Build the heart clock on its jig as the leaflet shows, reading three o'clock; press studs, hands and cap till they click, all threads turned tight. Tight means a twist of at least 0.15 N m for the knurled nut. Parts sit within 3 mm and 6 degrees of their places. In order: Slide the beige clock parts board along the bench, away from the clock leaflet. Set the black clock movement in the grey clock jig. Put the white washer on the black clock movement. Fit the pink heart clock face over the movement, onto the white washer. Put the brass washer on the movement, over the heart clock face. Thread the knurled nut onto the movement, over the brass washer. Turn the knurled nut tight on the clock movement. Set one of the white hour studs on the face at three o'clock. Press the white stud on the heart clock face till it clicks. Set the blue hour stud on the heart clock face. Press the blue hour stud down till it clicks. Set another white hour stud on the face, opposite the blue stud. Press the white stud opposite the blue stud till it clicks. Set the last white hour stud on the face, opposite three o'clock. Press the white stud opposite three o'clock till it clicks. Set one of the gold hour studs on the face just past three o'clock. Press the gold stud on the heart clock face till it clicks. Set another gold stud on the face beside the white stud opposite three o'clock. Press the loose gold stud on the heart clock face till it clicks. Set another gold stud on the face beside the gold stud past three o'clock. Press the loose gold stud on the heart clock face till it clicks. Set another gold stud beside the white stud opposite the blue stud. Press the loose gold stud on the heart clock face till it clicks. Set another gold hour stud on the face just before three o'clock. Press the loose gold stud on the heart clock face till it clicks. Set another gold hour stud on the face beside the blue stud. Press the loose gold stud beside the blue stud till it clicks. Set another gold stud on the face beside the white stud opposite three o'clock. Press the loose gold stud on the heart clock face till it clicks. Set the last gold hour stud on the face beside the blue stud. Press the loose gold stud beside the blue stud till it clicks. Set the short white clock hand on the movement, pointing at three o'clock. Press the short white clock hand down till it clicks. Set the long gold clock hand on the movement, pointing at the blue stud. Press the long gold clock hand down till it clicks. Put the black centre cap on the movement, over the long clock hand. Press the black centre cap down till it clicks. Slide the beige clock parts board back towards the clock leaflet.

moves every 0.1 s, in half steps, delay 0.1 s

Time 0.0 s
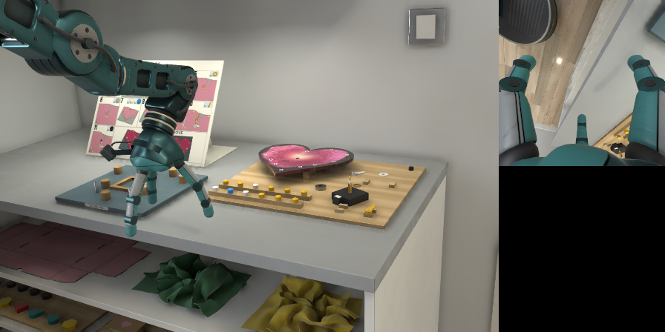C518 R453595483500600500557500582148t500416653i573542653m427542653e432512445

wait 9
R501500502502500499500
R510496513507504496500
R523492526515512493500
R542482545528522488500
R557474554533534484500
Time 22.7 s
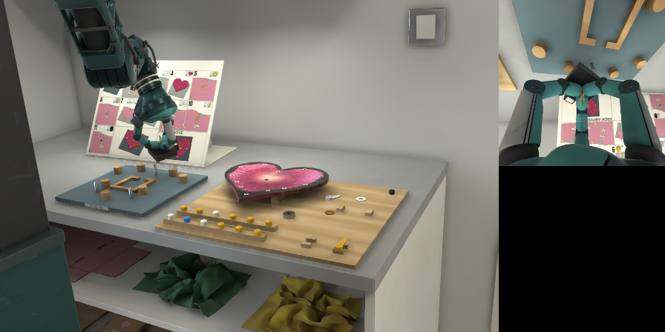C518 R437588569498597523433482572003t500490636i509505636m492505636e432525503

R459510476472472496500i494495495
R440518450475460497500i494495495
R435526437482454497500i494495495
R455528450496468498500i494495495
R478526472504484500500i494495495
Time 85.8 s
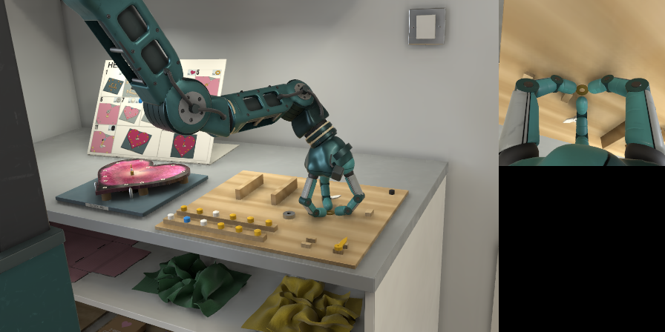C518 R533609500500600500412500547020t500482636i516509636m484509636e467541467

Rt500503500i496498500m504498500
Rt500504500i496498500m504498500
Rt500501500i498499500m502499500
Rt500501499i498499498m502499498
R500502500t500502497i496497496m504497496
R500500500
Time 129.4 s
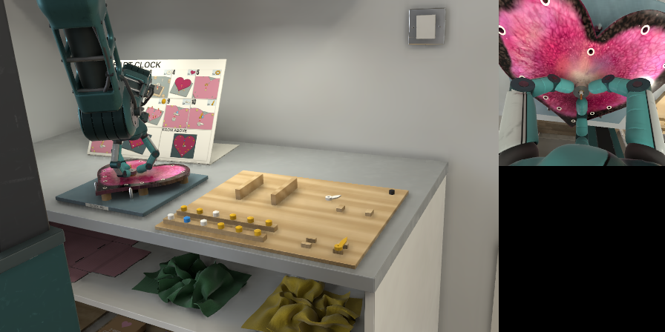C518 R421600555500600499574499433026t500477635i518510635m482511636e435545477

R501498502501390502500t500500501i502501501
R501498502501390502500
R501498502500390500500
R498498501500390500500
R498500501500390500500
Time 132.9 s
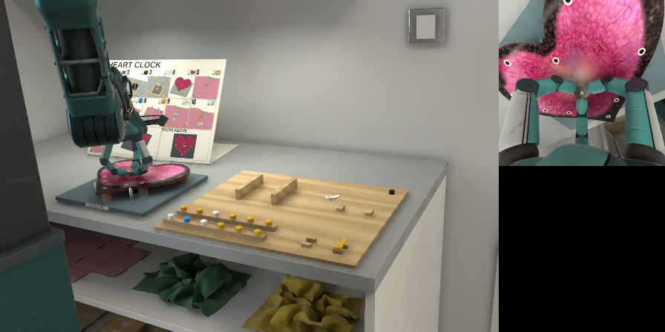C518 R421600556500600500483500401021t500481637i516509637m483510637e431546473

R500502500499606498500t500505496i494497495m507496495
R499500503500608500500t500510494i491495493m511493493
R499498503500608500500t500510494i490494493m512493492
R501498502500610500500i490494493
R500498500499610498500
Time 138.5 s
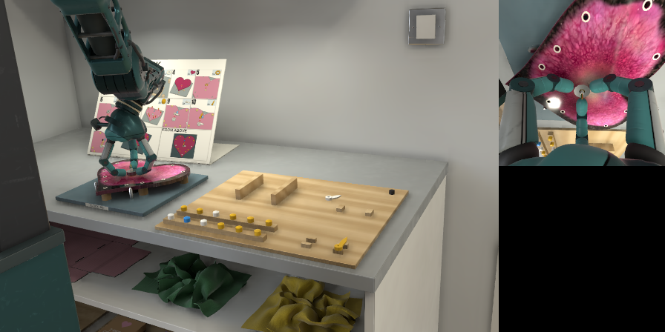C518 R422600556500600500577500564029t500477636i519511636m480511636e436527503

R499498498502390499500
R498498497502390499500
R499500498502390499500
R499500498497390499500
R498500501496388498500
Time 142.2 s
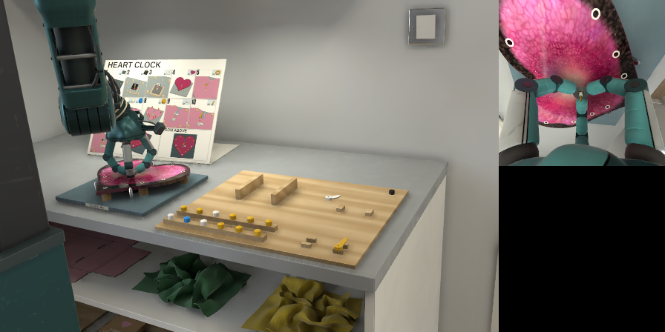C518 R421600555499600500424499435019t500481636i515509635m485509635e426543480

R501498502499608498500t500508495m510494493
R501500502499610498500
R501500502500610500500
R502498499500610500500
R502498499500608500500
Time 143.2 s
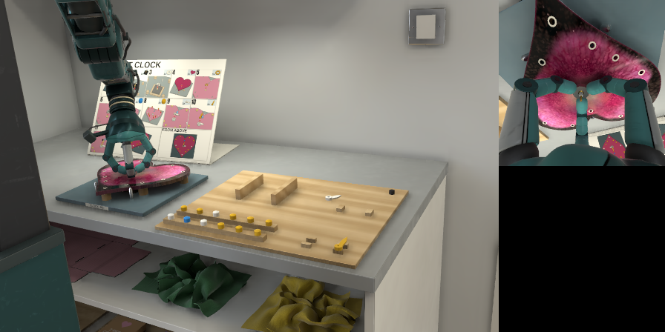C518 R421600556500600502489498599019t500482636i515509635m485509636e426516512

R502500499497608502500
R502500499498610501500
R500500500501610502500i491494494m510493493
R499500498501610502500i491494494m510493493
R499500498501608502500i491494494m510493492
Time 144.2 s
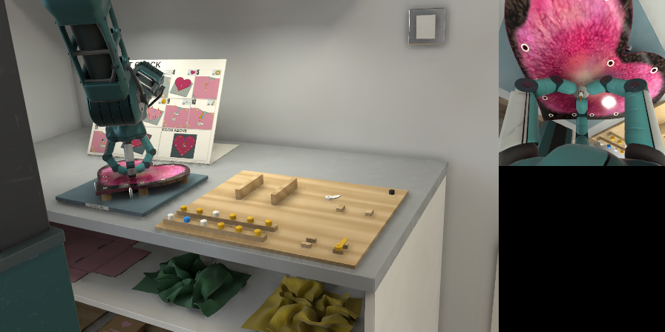C518 R422600555500600499592499461019t500482636i515509635m485509636e437541485

R500500500502608499500i492494494m509492492
R498500501502602499500i492493494m509492492
R498498501503572498500i492493494m509492492
R498498501504536500500i492493494m509492492
R498498501503514501500i492493494m509492492
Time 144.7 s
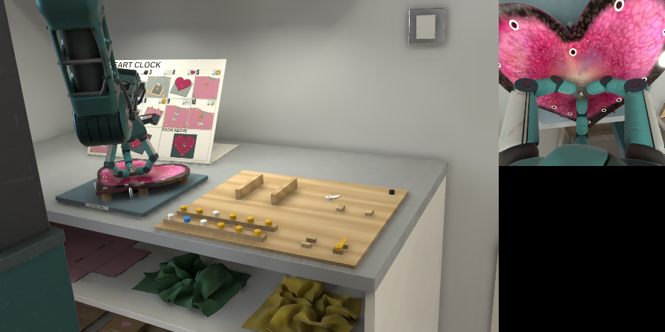C518 R421600555500600500533500406019t500482636i515509635m485509636e434546474

Ri492493494m509492492
Ri492493494m509492492
Ri492493494m509492492
Ri492493494m509492492
Ri492493494m509492492
Rt500504497i496496497m505496496
R500500500500498500500t500499500i499500500m501500500
R500500500500494500500i501500500m499500500
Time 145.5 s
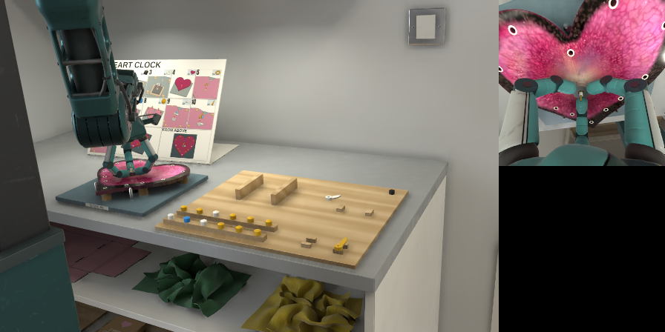C518 R421600555500600500530500405019t500481636i515509635m485509636e433547473

R500500500500490500500t500499500i502501500m498501500
R500500500499468498500t500498500i502501500m498501500
R502500499499430498500t500498500i502501500m498501500
R502500499498404501500t500498500i502501500m498501500
R500500500498394501500
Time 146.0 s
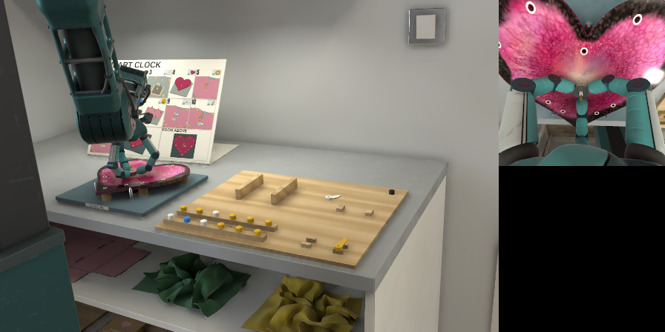C518 R421600555501600500556499417025t500478636i517510636m483510636e435546475

R501498502501388502500
R501498502501388502500
R501500502500390500500m499501500
R501500502500390500500i501501500
R498498501500390500500
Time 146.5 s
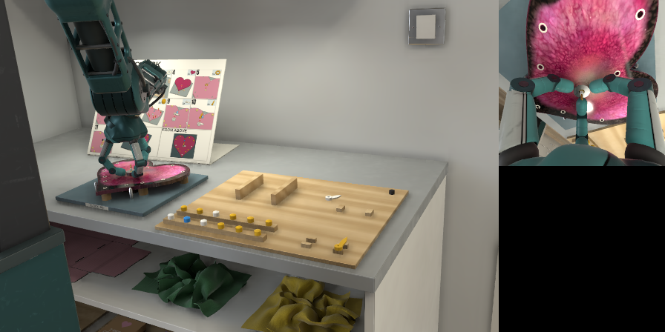C518 R421600555500600500600500506028t500477636i519511636m481511636e437537491

R498498501500390500500
R500498500500390500500
R500498500500390500500
R497500499502390499500
R499500498503390498500
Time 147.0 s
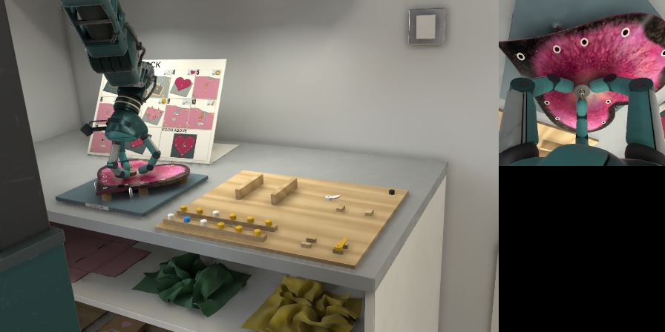C518 R422600556500600501535499594029t500477636i520511636m480511636e433520509

R499500498502390499500
R499500498497390499500
R497500499496390498500
R498500501498388497500
R499500498499390498500
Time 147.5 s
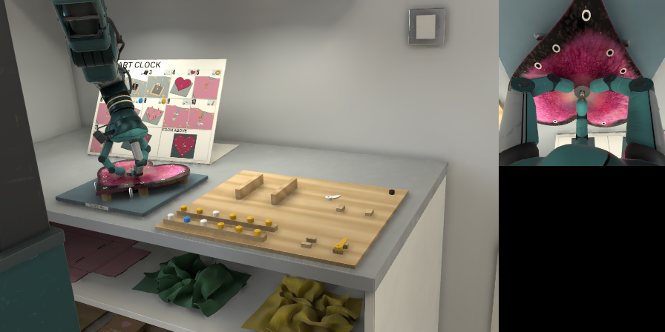C518 R421600556499600500444499583029t500477636i520511636m480511636e423517510

R501500497500390500500
R501502497502390499500
R501502497502390499500
R501500497500390500500
R501500497500390500500
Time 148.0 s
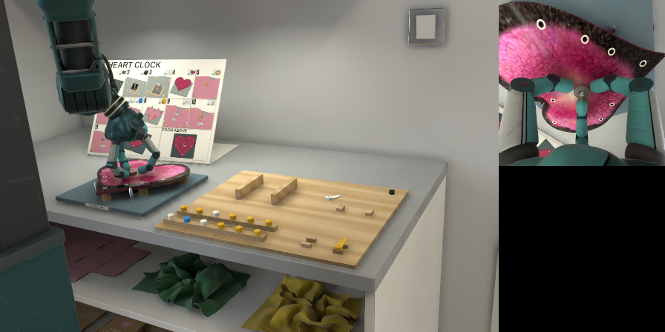C518 R421600556500600500401500483029t500477636i520511636m480511636e422535491

R501502497500390500500
R502502499500390500500
R500500500501390502500
R502500499503394501500
R503500501503412501500
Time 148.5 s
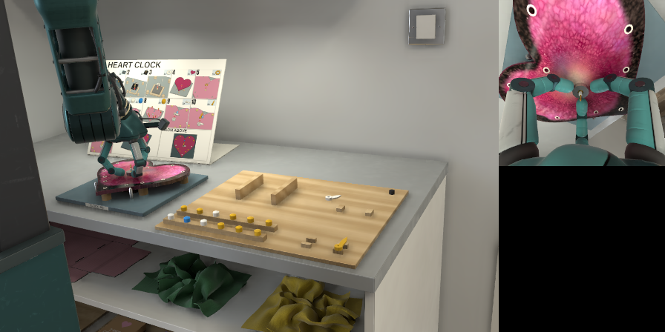C518 R421600555500600499465499406029t500477636i520511636m480511636e428545476

R502500503502452499500
R501500502
hold
hold
Rt500505500i497498500m503498500
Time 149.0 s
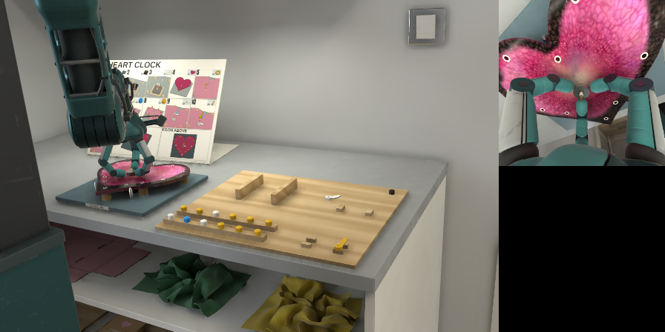C518 R421600556500600500496500400029t500477636i520511636m480511636e431547473

R502500499498504501500m504498500
R500500500498508501500t500505500i496498500
R500500500500516500500t500498500i496498500m504498500
R499500498500552500500i499499501m500500501
R499502498500590500500t500506496i492495494m509495494
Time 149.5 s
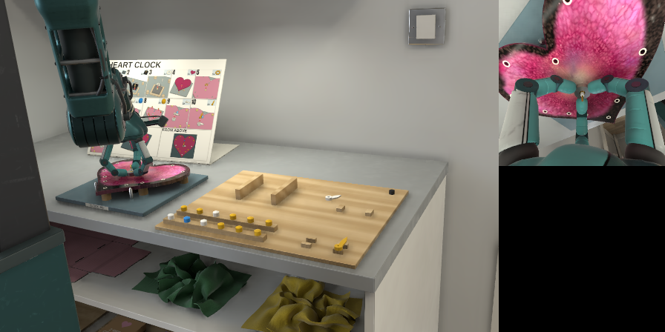C518 R421600555500600499484499401022t500480636i516509636m484509637e431546473

R498500501500606500500t500515491i483490486m518490485
R499500503499608498500t500520486i478487478m524486477
R499498503499610498500i479488480
R501498502500610500500
R501498502500610500500
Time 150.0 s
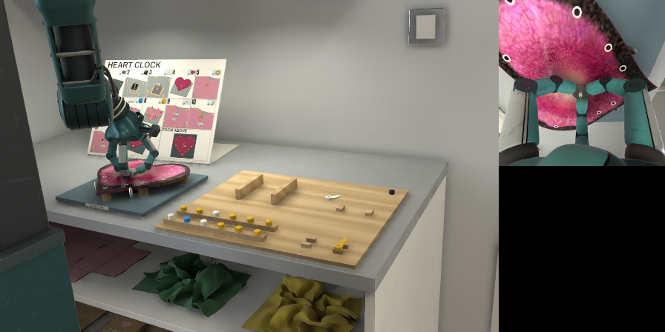C518 R421601555499600500408499461019t500481636i514508635m485509636e424541484

R500498500499610498500
R500498500499608498500
R500498500500608500500
R503498501501610502500
R502498499501610502500
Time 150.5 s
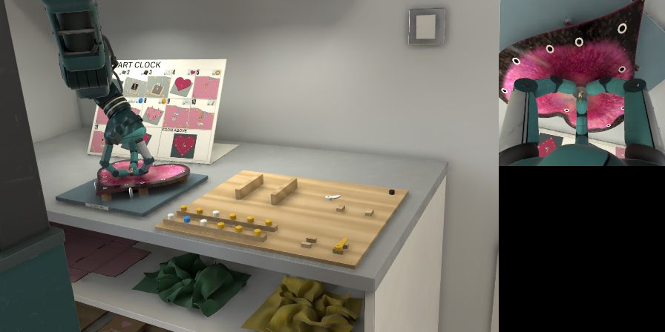C518 R421601556500600501419499559019t500481636i514508635m485509636e421526502

R503498498501610502500
R503498498502610503500
R503498498501610502500
R502498499498610501500
R501498497497610502500
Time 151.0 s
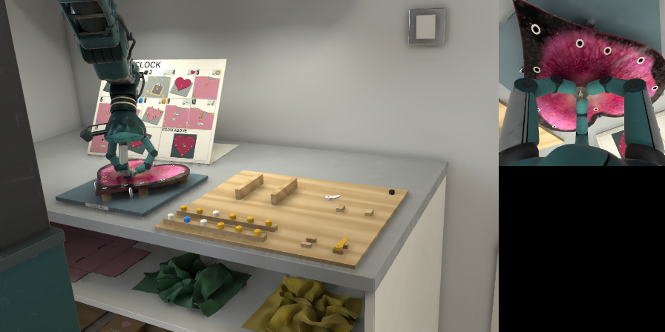C518 R421600556501600502510498599019t500481636i514508635m485509636e428516512

R501500497497608502500
R501500497498610501500
R500500496501610502500i479488481
R500500496503610501500
R498500497502610499500
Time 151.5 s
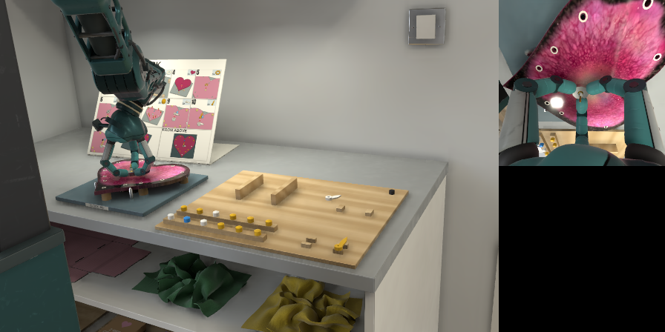C518 R422600556500600499590500543019t500481636i514508635m485509636e436529501

R498500497502612499500
R498500497503614501500
R499500498503612501500
R499500498502612499500
R499500498502614499500
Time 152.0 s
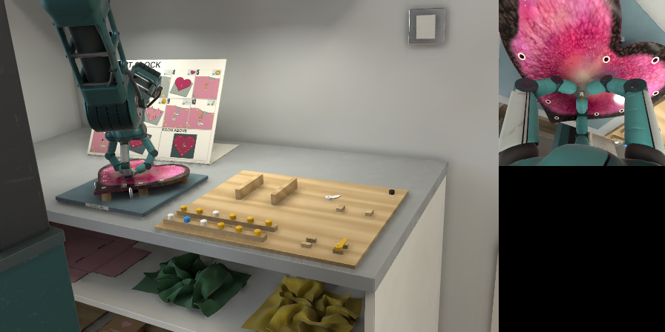C518 R421600555500600499583499445019t500482636i515509636m485509636e437542482

R499500498502606499500
R499500498503574501500
R500500500503540498500
R500500500503518498500
Rt500519485i477488480m523488479
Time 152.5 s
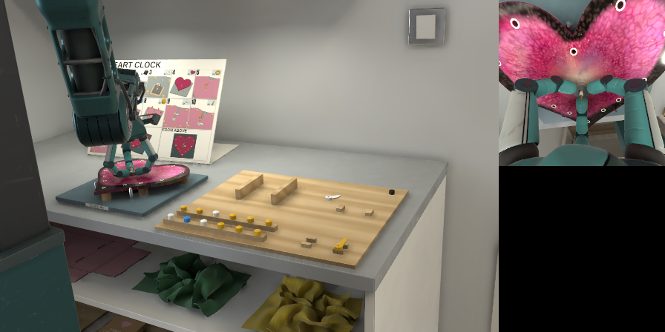C518 R421600555499600499532500405019t500482636i516509636m485508636e433546474

hold
hold
Rt500510493i487493491m513493491
Rt500500499i499500500m501500500
R500498500t500499500i501500500m499500500
R500496500t500498500i502501500m498501500
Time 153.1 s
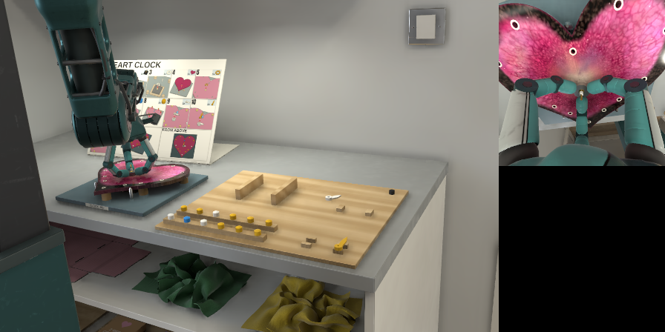C518 R421600555500600500531500405019t500482636i516509636m486508636e433547473

R501484502t500498500i502501500m498501500
R502472499t500497500i502501500m498501500
R507466489500500500500i502501500m497502500
R515468472
R531478443499496498500
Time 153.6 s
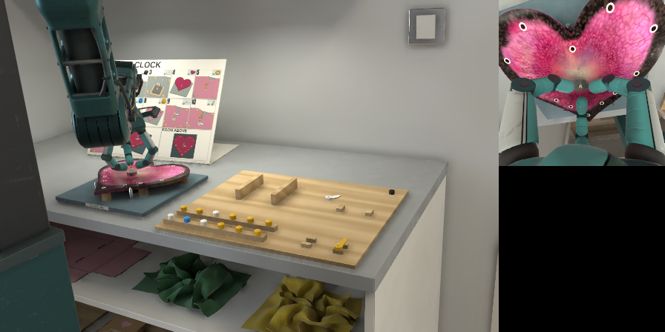C518 R422595554500600500530500405026t500478636i518510636m483510636e433547472

R547488417497494499500
R555494402498494501500
R555498402500494500500
R553502403500492500500
R551504404499490498500
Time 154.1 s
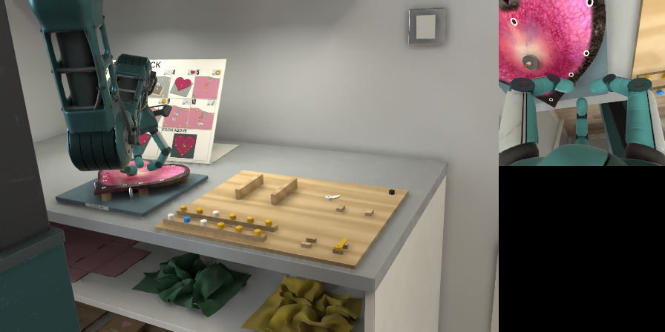C518 R434591533500600500535500406028t500477636i519511636m481511636e437552453

R551508404497490499500
R554516405497490499500
R553530411499488498500
R545542420500488500500
R527550448498492501500
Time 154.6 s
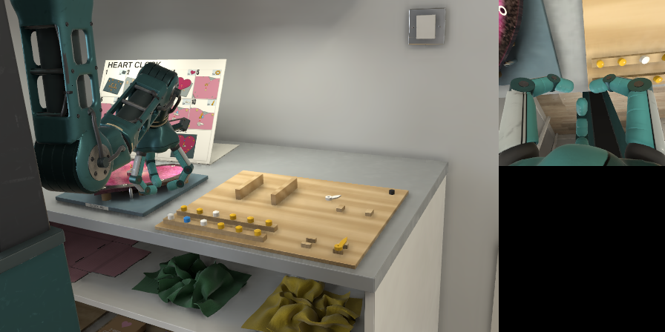C518 R448595507500600500544500410028t500477636i519511636m481511636e432552431

R511548476497496499500
R506536494
R503522501
R501512502
R500506500
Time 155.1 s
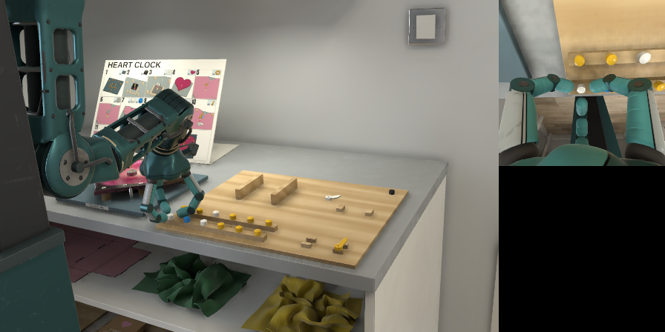C518 R452606499499600499547500412028t500477636i519511636m481511636e428551427

hold
hold
hold
Ri501500500
R499500503
hold
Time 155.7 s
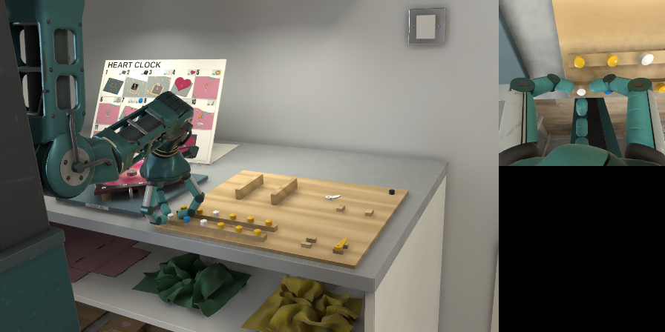C518 R452606499500600499547500412028t500477636i519511636m481511636e428551427

hold
Rt500501500
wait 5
Rt500505500i496498500m504498500
hold
Rt500500499i496498500m504498500
Rt500498499i496498500m504498500
Ri496498500m504498500
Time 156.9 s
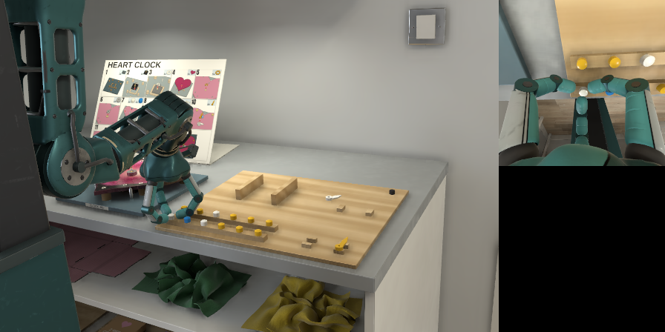C518 R452606500500600500547500412021t500480637i516509636m484509636e428551427

Ri496498500m504498500
Ri496498500m504498500
Ri496498500m504498500
R500500500t500502500i499499499m501499499
R500500500t500504499i497498498m503498498
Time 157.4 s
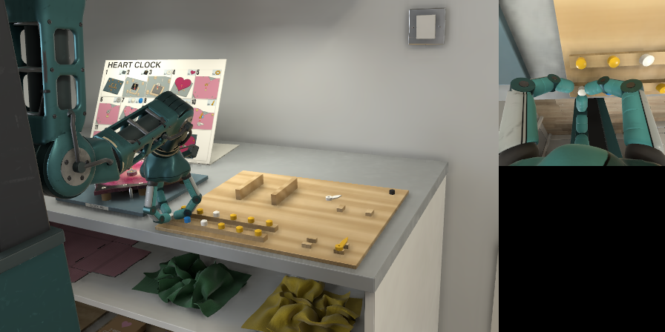C518 R452606500500600500547500412016t500478636i512507637m489507637e428551427

Rm503499497
hold
hold
hold
hold
